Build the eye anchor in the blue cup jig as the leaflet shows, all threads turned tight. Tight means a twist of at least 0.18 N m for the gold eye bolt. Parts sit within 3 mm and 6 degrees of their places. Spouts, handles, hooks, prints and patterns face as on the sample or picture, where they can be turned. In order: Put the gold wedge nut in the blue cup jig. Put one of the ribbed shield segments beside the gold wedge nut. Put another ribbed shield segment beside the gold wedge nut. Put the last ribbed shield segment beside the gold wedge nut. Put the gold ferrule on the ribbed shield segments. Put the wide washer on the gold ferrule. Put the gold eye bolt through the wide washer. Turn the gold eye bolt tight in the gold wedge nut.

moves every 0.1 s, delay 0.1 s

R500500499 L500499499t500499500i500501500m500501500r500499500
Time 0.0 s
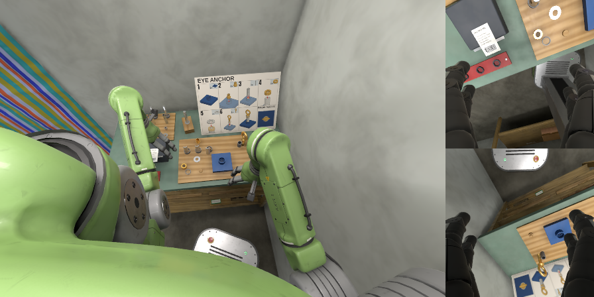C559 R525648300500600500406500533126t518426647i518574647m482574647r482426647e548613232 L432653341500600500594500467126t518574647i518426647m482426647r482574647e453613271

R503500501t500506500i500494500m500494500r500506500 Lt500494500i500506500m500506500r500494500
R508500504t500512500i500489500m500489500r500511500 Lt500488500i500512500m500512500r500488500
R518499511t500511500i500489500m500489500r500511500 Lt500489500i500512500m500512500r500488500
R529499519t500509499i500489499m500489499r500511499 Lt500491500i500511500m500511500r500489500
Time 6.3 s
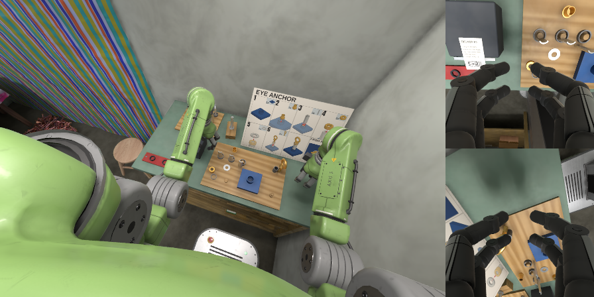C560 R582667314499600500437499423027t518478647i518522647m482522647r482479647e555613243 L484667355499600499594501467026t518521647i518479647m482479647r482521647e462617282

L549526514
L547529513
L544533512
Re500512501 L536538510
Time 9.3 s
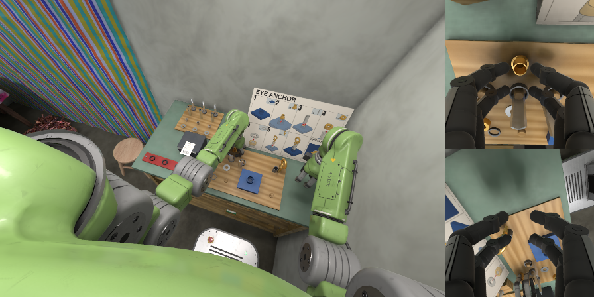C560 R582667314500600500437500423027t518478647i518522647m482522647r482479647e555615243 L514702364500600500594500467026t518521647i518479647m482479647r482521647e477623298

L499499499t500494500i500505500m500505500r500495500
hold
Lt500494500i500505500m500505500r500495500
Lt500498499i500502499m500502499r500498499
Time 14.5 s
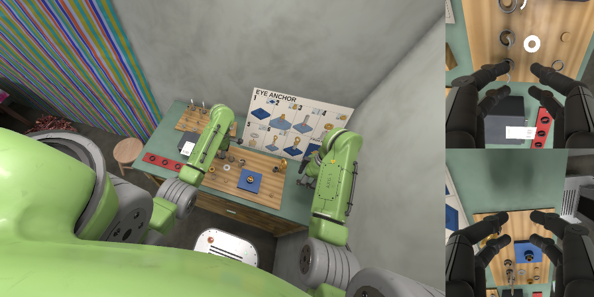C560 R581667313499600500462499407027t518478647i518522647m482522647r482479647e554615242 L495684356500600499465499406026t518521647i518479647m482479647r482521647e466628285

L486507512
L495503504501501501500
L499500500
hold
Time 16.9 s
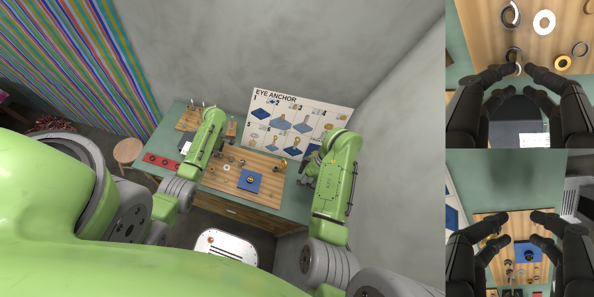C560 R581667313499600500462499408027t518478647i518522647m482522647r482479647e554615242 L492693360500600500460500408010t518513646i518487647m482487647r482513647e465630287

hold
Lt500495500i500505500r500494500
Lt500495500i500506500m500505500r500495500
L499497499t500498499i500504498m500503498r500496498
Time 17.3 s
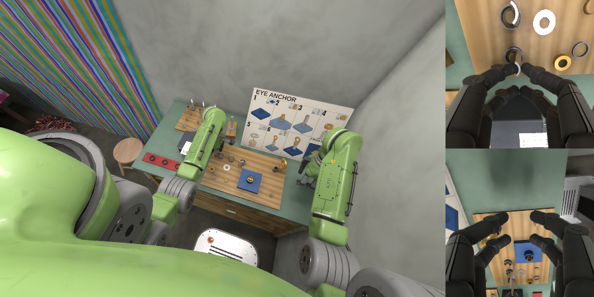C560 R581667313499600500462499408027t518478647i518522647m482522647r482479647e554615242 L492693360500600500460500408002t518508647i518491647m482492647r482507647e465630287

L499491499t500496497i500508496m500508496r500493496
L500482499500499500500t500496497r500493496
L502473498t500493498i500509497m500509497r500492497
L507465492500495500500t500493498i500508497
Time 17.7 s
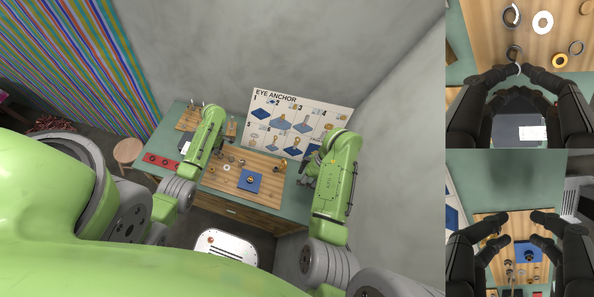C560 R581667313499600500462499408027t518478647i518522647m482522647r482479647e554615242 L492686360500600500461501408000t518508646i518492646m482494646r482506646e465628287

L516459481500488500500m500509497r500491497e504490492
L526459470500480501500i500510496m500509496r500491496e505491486
Re500505500 L535466461501473501500e505489482
L541478455501468501500
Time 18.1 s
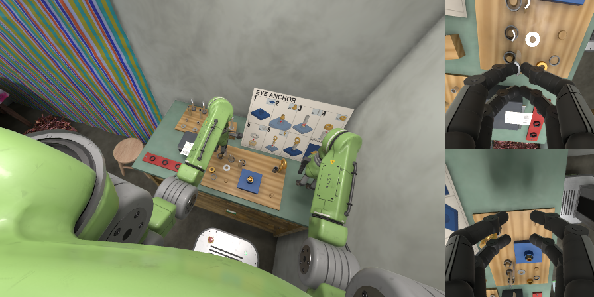C560 R581668313499600500462499408027t518478647i518522647m482522647r482479647e554617242 L501672349499600502486502401000t518507647i518492647m482494647r482506647e467626281

L545488452501464500500
L547497451501463500500
L547505451501465500500
L543514455501470500500
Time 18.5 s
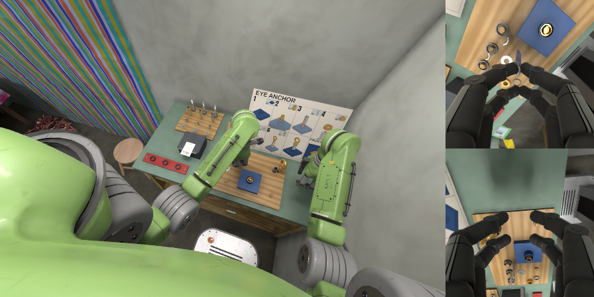C559 R581668313499600500462499408027t518478647i518522647m482522647r482479647e554618242 L520670330497600504535505406000t518507647i518492647m482494647r482506647e469621274

L538525462501477499500
L528530472500484499500
L515527485500491499500
L505519495
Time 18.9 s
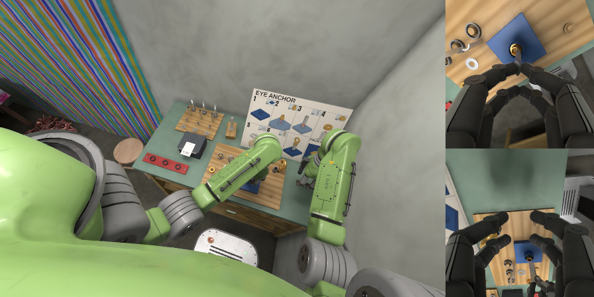C559 R581668313499600500462499408027t518478647i518522647m482522647r482479647e554618242 L531681319496600504557506418000t518507647i518492647m482494647r482506647e471623272

L500510498
hold
hold
hold
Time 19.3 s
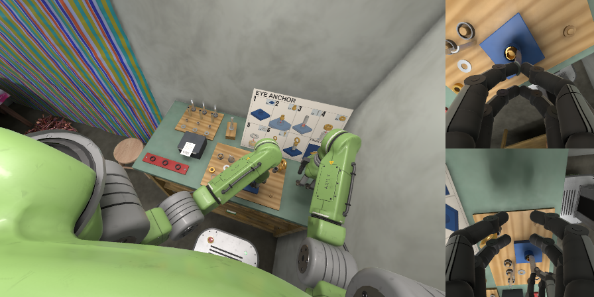C560 R581668313499600500462499408027t518478647i518522647m482522647r482479647e554618242 L532683318497600504557505418000t518507647i518492647m482494647r482506647e471624271

L498500501501502500500
L497502503502504500500
L497503503
L498502502
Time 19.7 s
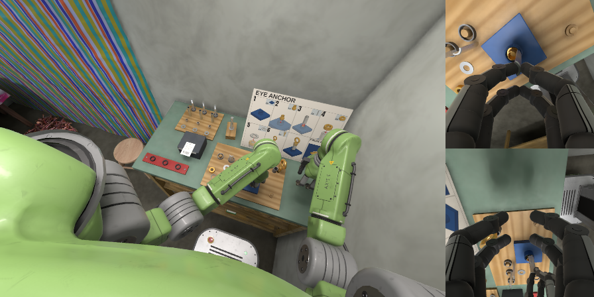C559 R581668313499600500462499408027t518478647i518522647m482522647r482479647e554618242 L531684319497600506554507416000t518507647i518492647m482494647r482506647e471624271

L499503500
L499504499
L499505499
L499504500
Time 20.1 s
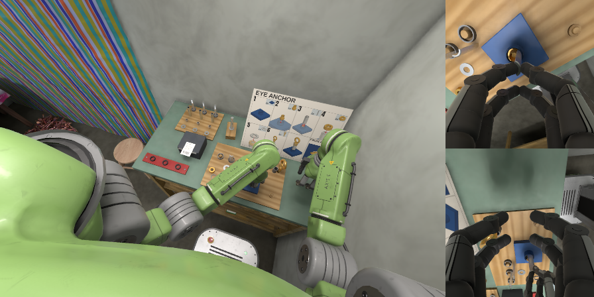C559 R581668313499600500462499408027t518478647i518522647m482522647r482479647e554618242 L531686320497600506554507416000t518507647i518492647m482494647r482506647e470625271

L499503500
L499502499
L499501499
hold
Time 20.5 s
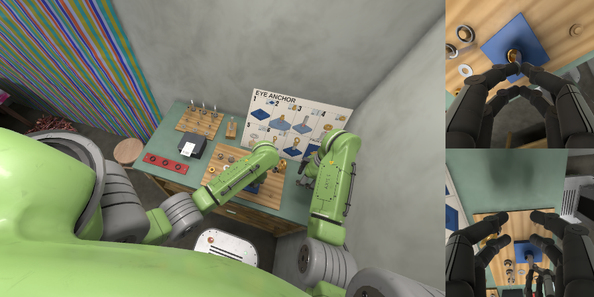C559 R581668313499600500462499408027t518478647i518522647m482522647r482479647e554618242 L531687320497600506554507416000t518507647i518492647m482494647r482506647e470625271

hold
Lt500497499i500505498m500504498r500495498
L500499499500499500500t500499500i500501500m500501500r500499500
Lt500501500i500499500m500499500r500501500
L499498499500501500500t500502500i500498500m500499500r500502500
L499493500t500502499i500498499m500498499r500502499
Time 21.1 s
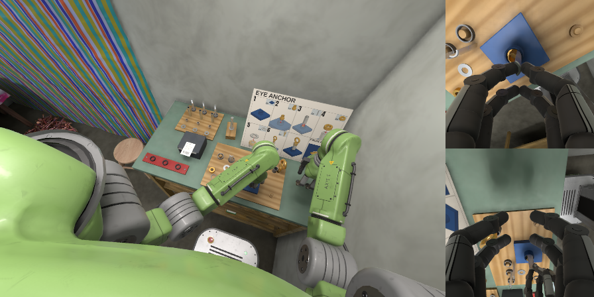C559 R581668313499600500462499408027t518478647i518522647m482522647r482479647e554618242 L531687320497600506555507417002t518509647i518491647m482493647r482507647e470625271

L498487501t500503500i500497500m500497500r500503500e500500501
L492486509500503500500t500503500i500497500m500495500r500505500
L483489519499509501500
L474493532498523501500
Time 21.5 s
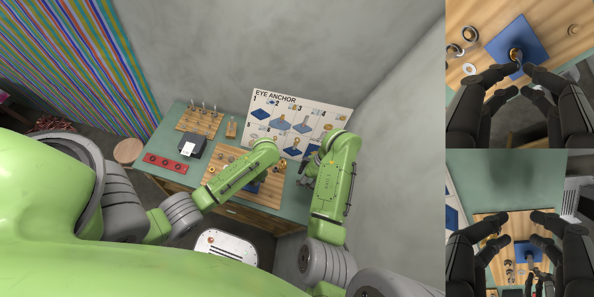C559 R581668313499600500462499408027t518478647i518522647m482522647r482479647e554617242 L529682322497600506551507414008t518512647i518488647m482489647r482511647e470624272

L468497541497535500500
L466501545496543500500
L468504544497545500500
L469507543498542499500
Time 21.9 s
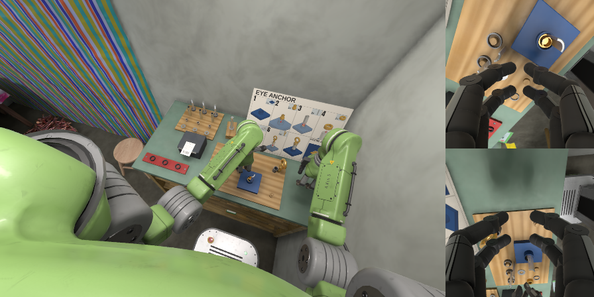C559 R581668313499600500462499408027t518478647i518522647m482522647r482479647e554617242 L518681337498600502512503401009t518513647i518487647m482488647r482513647e470625277

L471510540498535499500
L478511529499523500500
L487510517500511500500
L494506506
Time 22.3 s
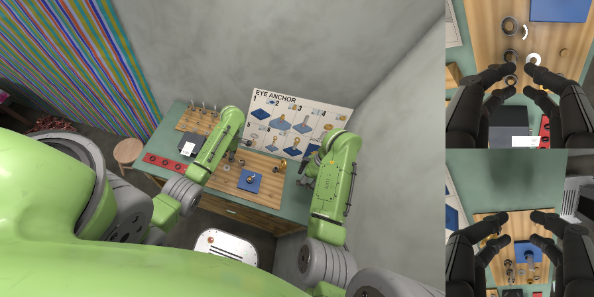C560 R581668313499600500462499408027t518478647i518522647m482522647r482479647e554617242 L507685353500600499464499407009t518513647i518487647m482487647r482513647e470627286

hold
L500499499
hold
L500500499
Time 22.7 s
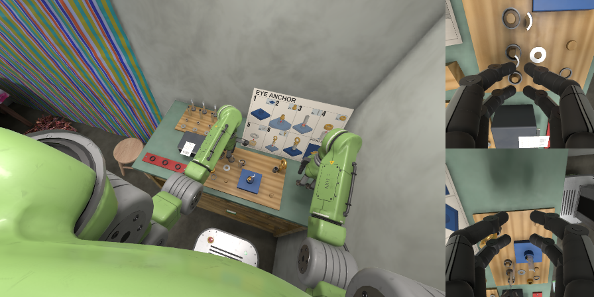C560 R581668313499600500462499408027t518478647i518522647m482522647r482479647e554617242 L506687355500600499462499408009t518513647i518487647m482487647r482513647e470627287

L500503499
L500506500501500500500
L500511500
L499515500
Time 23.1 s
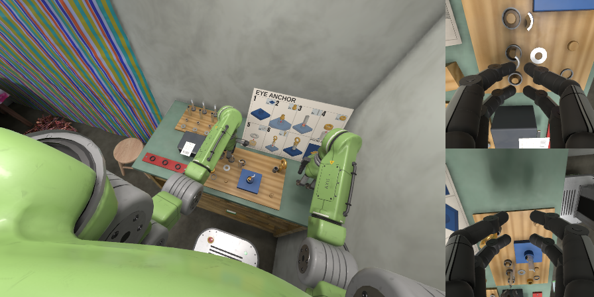C560 R581668313499600500462499408027t518478647i518522647m482522647r482479647e554617242 L506688355500600500462500408009t518513647i518487647m482487647r482513647e470628287

L499514499
L499510499
hold
hold
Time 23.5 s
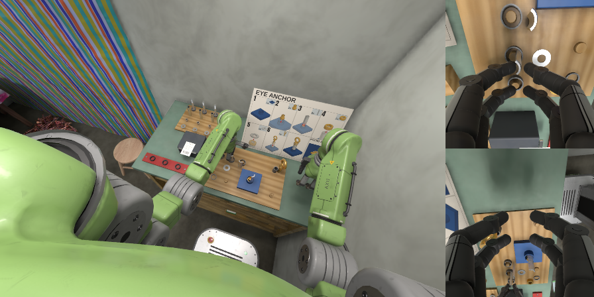C560 R581668313499600500462499408027t518478647i518522647m482522647r482479647e554617242 L506693355500600500462500408009t518513647i518487647m482487647r482513647e470629287

hold
hold
Lt500494500i500506500m500506500r500494500
hold
Lt500494500i500506500r500494500
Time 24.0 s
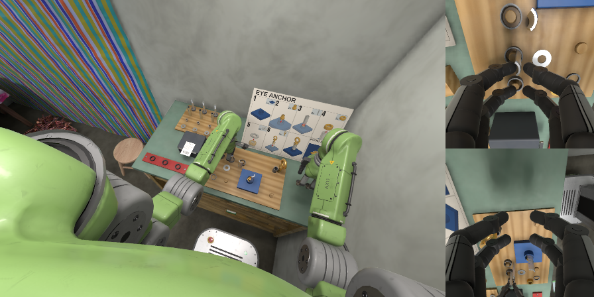C560 R581668313499600500462499408027t518478647i518522647m482522647r482479647e554617242 L506694355500600500462500408002t518509647i518490647m482491647r482509647e470629287

Lt500498499i500503499m500502499r500498499
Lt500495497i500508496m500505497r500495497
Lt500494497i500510495m500508496r500492496
L500496499
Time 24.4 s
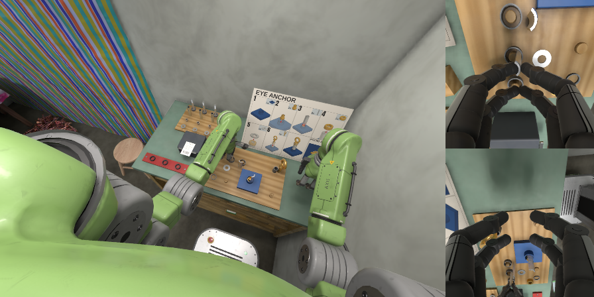C560 R581668313499600500462499408027t518478647i518522647m482522647r482479647e554617242 L506694355500600500462500408000t518508647i518492647m482493646r482507646e470629287

L500489499t500493497
L503484500501502500500m500507497
L509481502500506500500
L518483505500517500500
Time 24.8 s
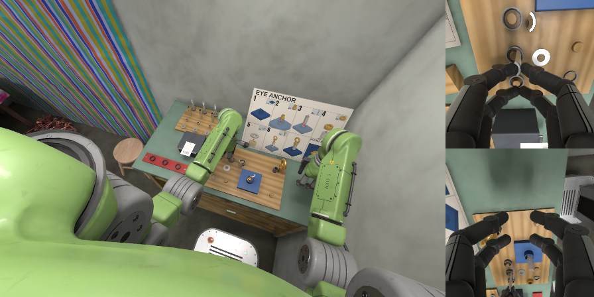C560 R581668313499600500462499408027t518478647i518522647m482522647r482479647e554617242 L507690355500600501460501408000t518507647i518492647m482494646r482506646e470629286

L529487509500533500500
L534493509499546500500
L534495507499552500500
L531496502499554500500
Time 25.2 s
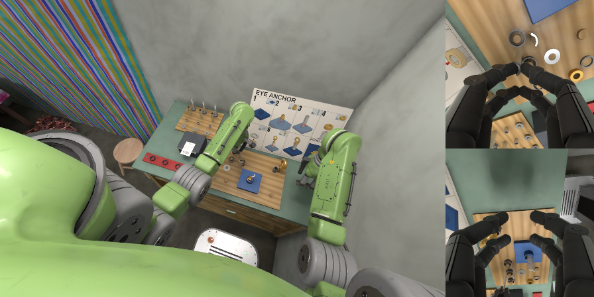C560 R581668313499600500462499408027t518478647i518522647m482522647r482479647e554617242 L520685359500600499415499447000t518507647i518492647m482494646r482506646e478625294

L529497498499555499500
L527497494499555499500
L525497491499555498500
L523497487499555498500
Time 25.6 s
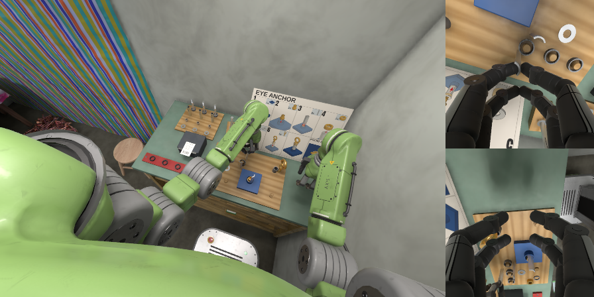C560 R581668313499600500462499408027t518478647i518522647m482522647r482479647e554617242 L531684357499600498401499512000t518507647i518492647m482494646r482506646e483623297

L521498484499554498500
L518499479499554499500
L514498476499555498500
L509498472499555498500
